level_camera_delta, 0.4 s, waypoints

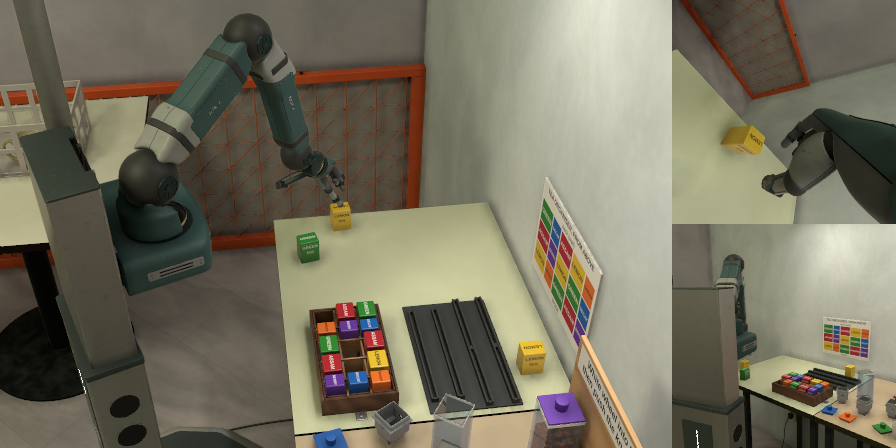R -8 1227 1748, 48 87 -5, 12 -1 99, 32, tips 15 14 125, 15 79 125, 6 44 74. Base. Camera 1356, -1 60 80, 100 2 0

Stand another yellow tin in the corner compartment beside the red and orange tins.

R495535535498479481501t500499500i500500500m500500500 B500500500
